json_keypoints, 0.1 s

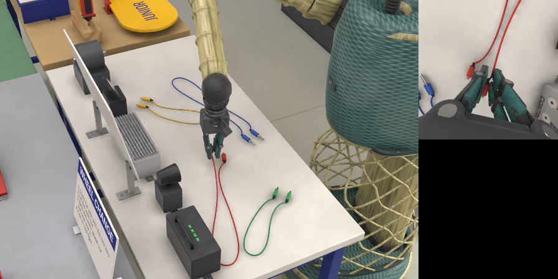R 629 122 58, 4 2 -100, 100 -2 4, 12. Camera 966 1433 1313, -18 -72 -67, -97 23 2
{"arm": {"points": [624.8, 119.7, 177.5, 612.9, 122.3, 57.0, 645.4, 121.6, 58.1]}}

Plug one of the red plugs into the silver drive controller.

{"arm": {"points": [618.6, 98.2, 207.3, 622.8, 104.6, 87.1, 642.1, 109.6, 89.7]}}
